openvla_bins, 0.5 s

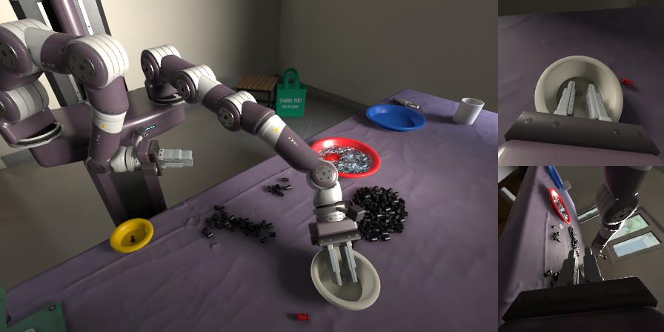R -168 -21 709, 100 -1 10, 7 -63 -78, 16. L 204 239 557, 16 97 -20, -98 13 -14, 24. Camera 1313, -2 -80 -61

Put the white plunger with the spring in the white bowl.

128 128 128 128 128 128 43 128 122 125 128 128 128 64
